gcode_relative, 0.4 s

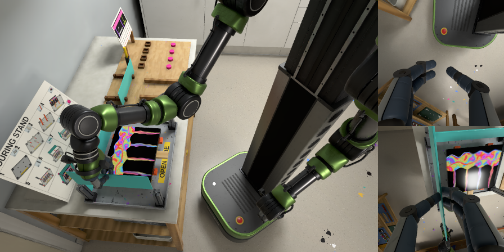R 645 -101 1063, -9 -12 -99, -59 -80 15, 0, tips 0 -7 144, 12 6 146, -12 7 146. L 147 224 672, 4 0 -100, -100 0 -4, 20, tips 0 19 145, 12 -18 146, -12 -18 146. Base. Camera 564 298 1748, -28 -50 -82, -86 52 -2

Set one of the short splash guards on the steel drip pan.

T1 G91 G1 X-0.1 Y0.9 Z-12.8 A0.0 B0.0 C0.0 S0.2
T1 M100 (index) 0.0 -1.2 -1.3
T2 G91 G1 X0.0 Y0.0 Z0.0 A0.0 B0.0 C0.0 S19.9
